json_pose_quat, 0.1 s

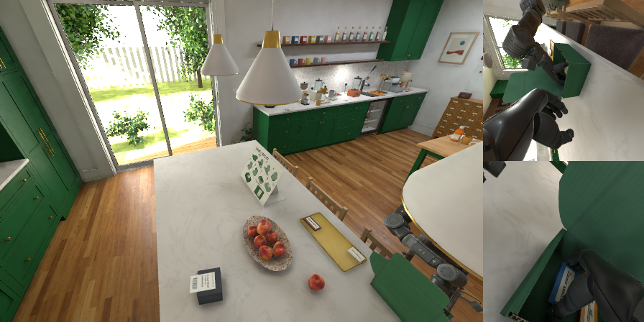R 571 -50 20, 0 0 -100, 94 -33 0, 96, tips 15 -10 124, 21 103 125, 4 108 125, -13 104 122, -28 103 103. L 627 137 124, 69 -21 -69, 30 95 0, 31, tips 15 -24 125, 21 -70 126, 4 -70 125, -13 -70 122, -27 -72 109. Base. Camera 1397 -211 1042, -53 -66 -53, -77 63 -1
{"right": {"position": [0.571, -0.050, 0.020], "rotation": [0.001, -0.815, -0.579, 0.000], "gripper": 0.096, "thumb": [0.015, -0.010, 0.124], "index": [0.021, 0.103, 0.125], "middle": [0.004, 0.108, 0.125], "ring": [-0.013, 0.104, 0.122], "little": [-0.028, 0.103, 0.103]}, "left": {"position": [0.627, 0.137, 0.124], "rotation": [0.390, 0.140, 0.908, -0.058], "gripper": 0.031, "thumb": [0.015, -0.024, 0.125], "index": [0.021, -0.070, 0.126], "middle": [0.004, -0.070, 0.125], "ring": [-0.013, -0.070, 0.122], "little": [-0.027, -0.072, 0.109]}, "base": [0.000, 0.000, 0.000]}

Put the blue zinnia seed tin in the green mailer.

{"right": {"position": [0.571, -0.050, 0.048], "middle": [0.003, 0.109, 0.124], "ring": [-0.013, 0.105, 0.122], "little": [-0.028, 0.102, 0.104]}, "left": {"position": [0.627, 0.136, 0.124]}}
